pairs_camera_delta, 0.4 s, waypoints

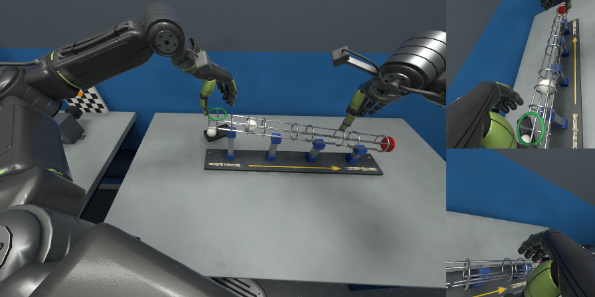R 339 -84 473, 0 60 80, 61 -63 48, 66, tips 15 6 124, 21 87 126, 4 87 125, -12 88 122, -27 90 109. L -13 -120 494, 0 66 75, -82 43 -38, 67, tips 15 -6 124, 21 -88 125, 4 -87 125, -13 -88 122, -28 -90 109. Base. Camera 1386, 0 -66 -75

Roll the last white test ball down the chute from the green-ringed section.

R: position x=+0 y=+0 z=+0 grip=+1 thumb thumb_x=+0 thumb_y=-1 thumb_z=+0 index index_x=+0 index_y=+0 index_z=+0 middle middle_x=+0 middle_y=+0 middle_z=+0 ring ring_x=+0 ring_y=+0 ring_z=-1 little little_x=+0 little_y=+0 little_z=+0 | L: position x=-9 y=-36 z=+20 rotation rx=+0.5 ry=+1.0 rz=+1.1 grip=-1 thumb thumb_x=+0 thumb_y=+0 thumb_z=+0 index index_x=+0 index_y=+0 index_z=+0 middle middle_x=+0 middle_y=+0 middle_z=+0 ring ring_x=+0 ring_y=+0 ring_z=+0 little little_x=+0 little_y=+1 little_z=+0 | base forward=+0 left=+0 turn_left=+0.0
